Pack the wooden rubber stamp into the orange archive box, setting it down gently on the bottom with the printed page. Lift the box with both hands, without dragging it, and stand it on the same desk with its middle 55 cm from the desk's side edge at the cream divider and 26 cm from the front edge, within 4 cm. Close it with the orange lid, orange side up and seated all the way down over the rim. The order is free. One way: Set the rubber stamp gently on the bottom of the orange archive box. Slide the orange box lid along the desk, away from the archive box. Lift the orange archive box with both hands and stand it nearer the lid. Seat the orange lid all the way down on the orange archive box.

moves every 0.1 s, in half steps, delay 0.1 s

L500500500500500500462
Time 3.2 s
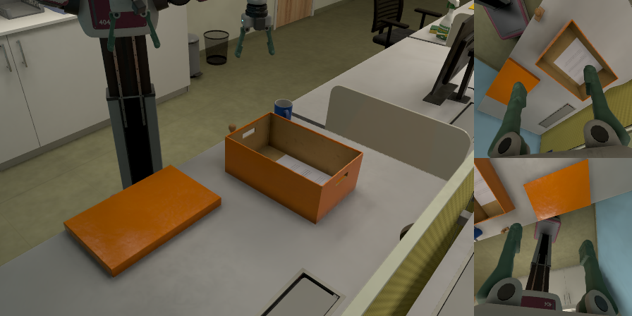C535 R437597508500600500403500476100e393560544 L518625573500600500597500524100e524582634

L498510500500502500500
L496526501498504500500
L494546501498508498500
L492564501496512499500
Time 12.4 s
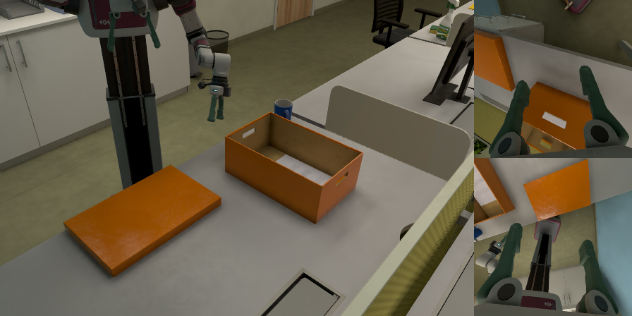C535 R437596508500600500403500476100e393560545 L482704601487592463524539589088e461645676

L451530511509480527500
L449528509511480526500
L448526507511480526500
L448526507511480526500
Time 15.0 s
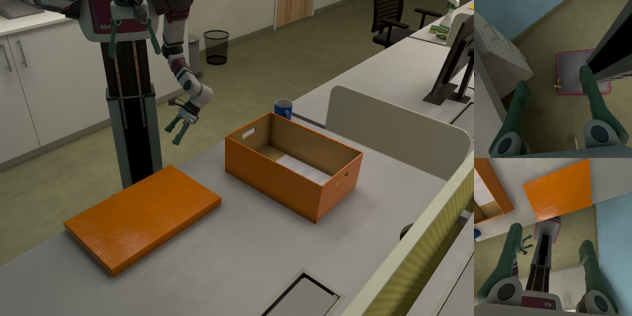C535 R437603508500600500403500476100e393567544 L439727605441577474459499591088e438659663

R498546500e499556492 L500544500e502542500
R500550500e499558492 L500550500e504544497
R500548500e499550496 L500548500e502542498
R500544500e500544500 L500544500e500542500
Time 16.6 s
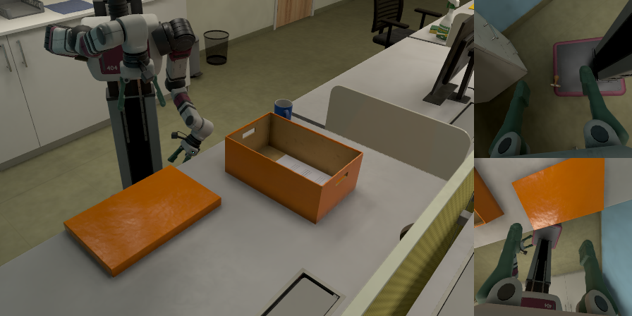C535 R437643508500600500403500476100e392608543 L439768605441577474459499591088e439697663

R498544500e500544500 L500544500e500544500
R500542500e500542500 L500542500e500544500
R500542500e500544500 L500544500e500542500
R500542500e500542500 L500542500e500542500
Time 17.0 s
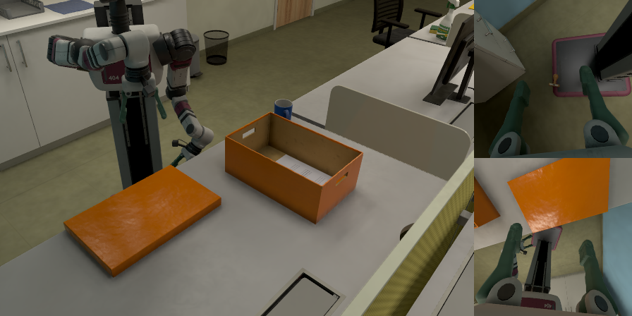C535 R437651508500600500403500476100e392617543 L439776605441577474459499591088e439706663

R500544500e500542500 L500542500e500542500
R500540502e500540500 L500540500e500542500
R498540502e500542500 L500542500e500542500
R498542500e500542500 L500544500e500542500
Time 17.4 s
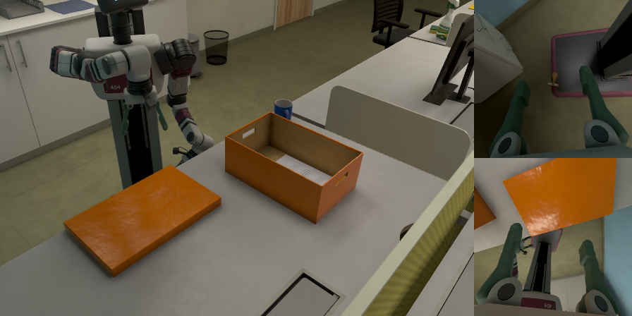C535 R437662508500600500403500476100e392627543 L439787605441577474459499591088e439716663

R500544500e500544500 L500544500e500542500
R500542500e500542500 L500542500e500542500
R500544500e500544500 L500544500e500542500
R500542500e500542500 L500542500e500542500
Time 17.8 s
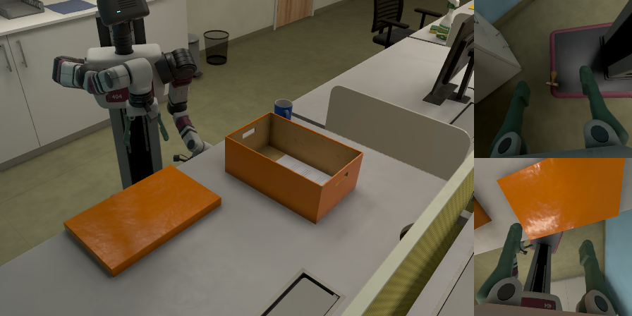C535 R437670508500600500403500476100e392636543 L439795605441577474459499591088e439725663

R500544500e500542500 L500542500e500542500
R500544500e500544500 L500542500e500542500
R498542500e500542500 L500542500e500542500
R498540500e500542500 L500542500e500542500
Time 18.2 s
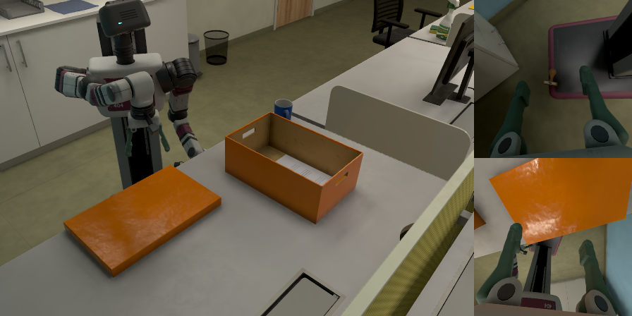C535 R437680508500600500403500476100e392646543 L439805605441577474459499591088e439735663

R500542500e500542500 L500542500e500542500
R500542502e500542500 L500540500e500540500
R500540502e500540500 L500540500e498540500
R500536500e500538502 L498538500e498540502
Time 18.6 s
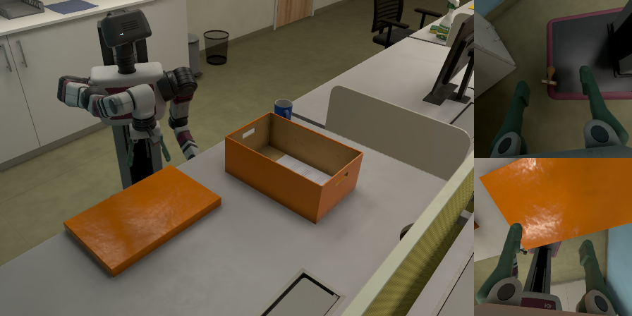C535 R437689508500600500403500476100e392655543 L439814605441577474459500591088e439744663

R500530500e501524506 L498530500e496538503
R498524500e502512510 L500524500e498532502
R500518500e501510506 L500518500e500522502
R500512500e500510500 L500512500e500512500
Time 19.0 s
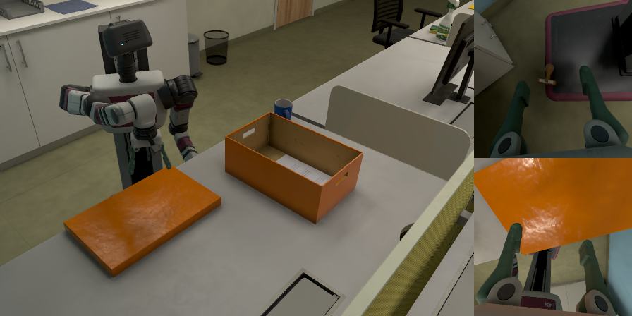C535 R437696508500600500403500476100e393659545 L439820604441577474459500591088e438751664

hold
hold
hold
L501510496500504498500
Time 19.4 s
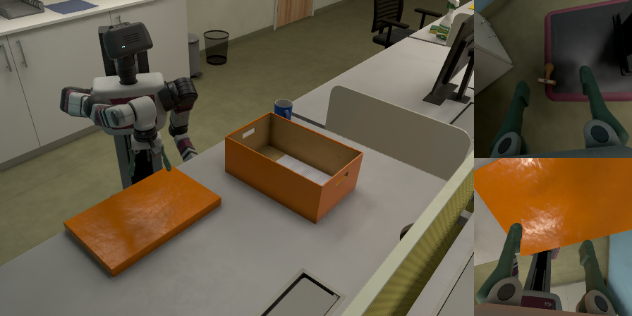C535 R437696508500600500403500476100e393660545 L439821604441577474459499591088e438752664

L503520491499510496500
L503532483501516494500
L504542479503520491500
L505552473502526489500
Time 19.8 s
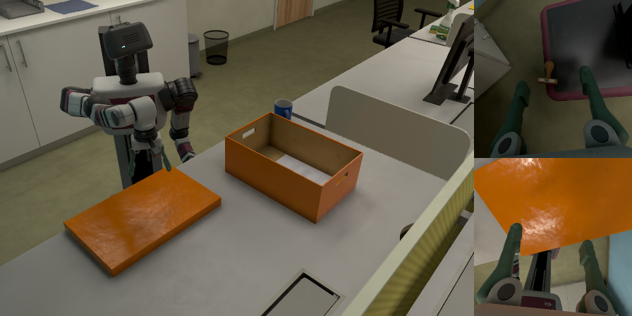C535 R437696508500600500403500476100e393660545 L440828601442579481470501595088e440755656

L504558469502528489500
L505554471502526489500
L506546475502522489500
L505534481503518491500
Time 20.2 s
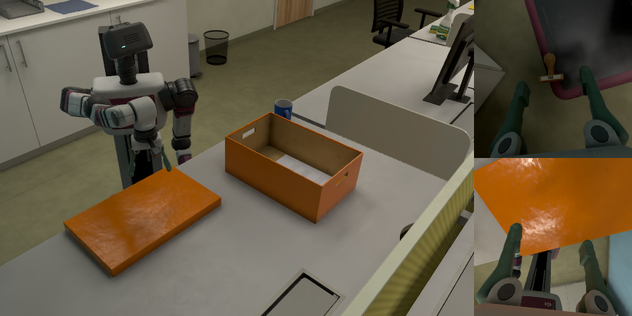C535 R437696508500600500403500476100e393660544 L441839595445583493489501599088e444759642

L502522487501512494500
hold
L502502500
hold
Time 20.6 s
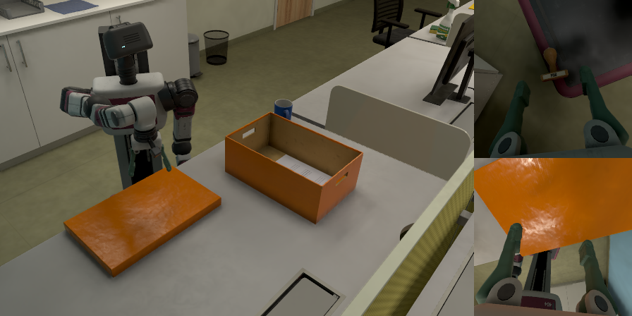C535 R437696508500600500403500476100e393660545 L441842593447585497494500600088e445760638

hold
L496514499
L492530499500502498500
L487538498501502496500
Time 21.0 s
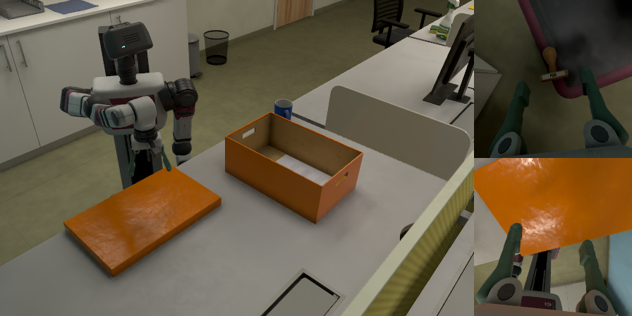C535 R437696508500600500403500476100e393660545 L440846593447585497495500600088e445760637

L487542498501502496500
L489536498
L491526497500502498500
L494520499
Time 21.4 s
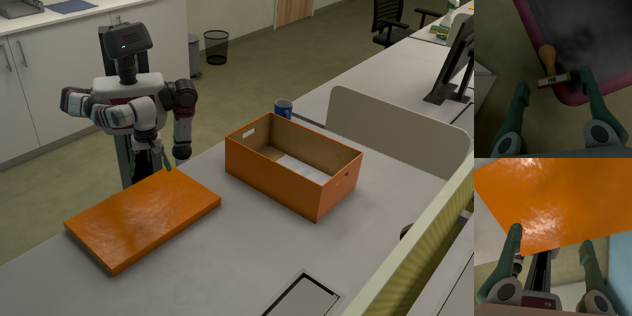C535 R437696508500600500403500476100e393660545 L438854593449586498496500600088e446761630

L496518499500502498500
L498512500
hold
hold
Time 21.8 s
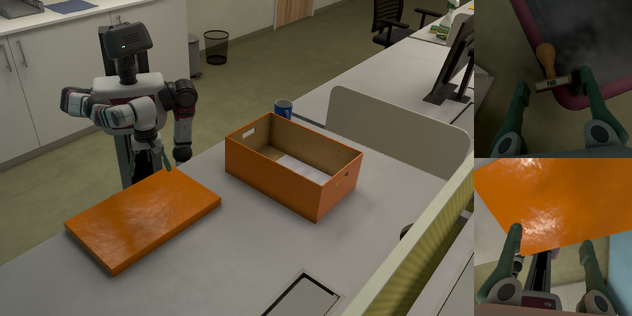C535 R437696508500600500403500476100e393660545 L437856593450586499497500600088e446761628

L500498500500500500462
hold
hold
hold
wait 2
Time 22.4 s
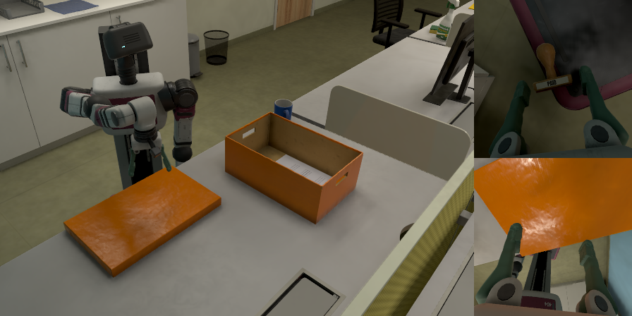C535 R437696508500600500403500476100e393660545 L437856593450586499497500600082e446761628

hold
hold
hold
hold
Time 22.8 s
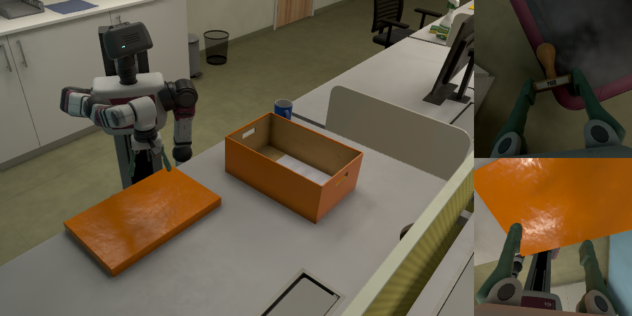C535 R437696508500600500403500476100e393660545 L437856593450586499497500600061e446761628

hold
hold
hold
hold
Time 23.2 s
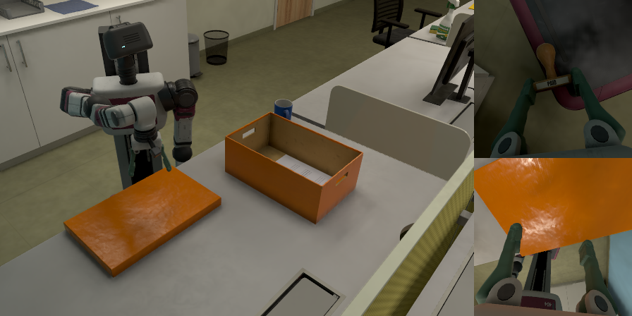C535 R437696508500600500403500476100e393660545 L437856593450586499497500600061e446761628

L504486501
L509468503
L512448508500498498500
L520434519
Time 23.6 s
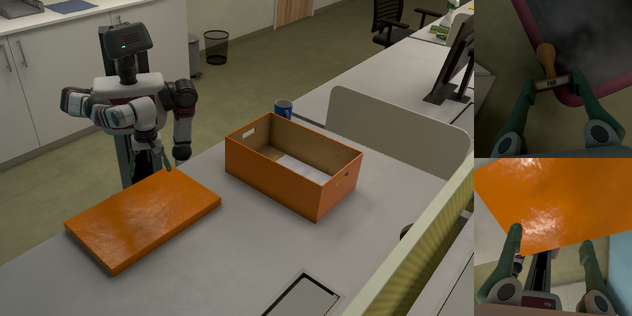C535 R437697508500600500403500476100e393660545 L439849593451587498497500600061e443760634

L529426535501500494500
L536424550501500492500
L539428558500498490500
L540432562502498487500
